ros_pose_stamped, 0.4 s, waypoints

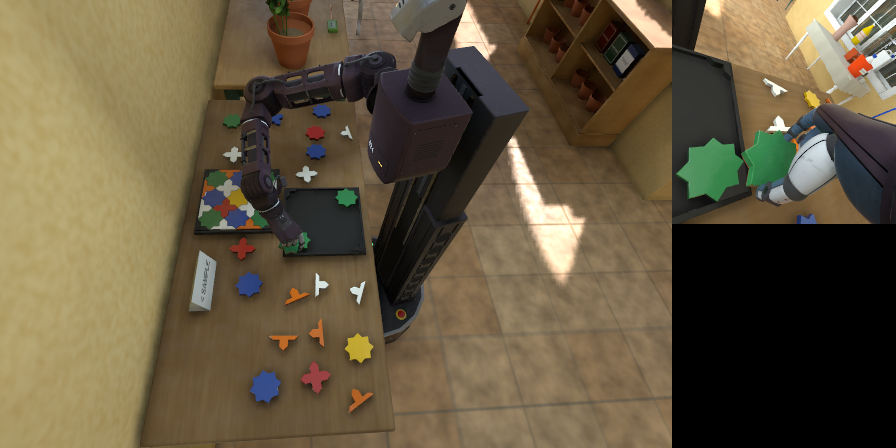R 365 55 102, 1 0 -100, -51 86 0, 38, tips 13 4 105, 12 72 105, 5 38 52, -8 36 47, -18 35 43. Base. Camera 448 542 979, -21 -49 -85, -95 31 6
pose: {position: {x: 0.3654, y: 0.0552, z: 0.1020}, orientation: {x: -0.266, y: 0.964, z: 0.001, w: 0.003}}
gripper: {position: 0.0380}
thumb: {thumb_x: 0.0126, thumb_y: 0.0045, thumb_z: 0.1048}
index: {index_x: 0.0121, index_y: 0.0721, index_z: 0.1053}
middle: {middle_x: 0.0051, middle_y: 0.0380, middle_z: 0.0524}
ring: {ring_x: -0.0083, ring_y: 0.0357, ring_z: 0.0470}
little: {little_x: -0.0185, little_y: 0.0354, little_z: 0.0428}
base: {forward: 0.0000, left: 0.0000, turn_left: 0.000}

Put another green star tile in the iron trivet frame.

pose: {position: {x: 0.2744, y: 0.0545, z: 0.0994}, orientation: {x: -0.533, y: 0.846, z: 0.000, w: -0.002}}
gripper: {position: 0.0234}
thumb: {thumb_x: 0.0135, thumb_y: 0.0282, thumb_z: 0.1028}
index: {index_x: 0.0141, index_y: 0.0493, index_z: 0.1025}
middle: {middle_x: 0.0051, middle_y: 0.0373, middle_z: 0.0530}
ring: {ring_x: -0.0083, ring_y: 0.0351, ring_z: 0.0476}
little: {little_x: -0.0182, little_y: 0.0354, little_z: 0.0428}
base: {forward: 0.0000, left: -0.0001, turn_left: 0.000}
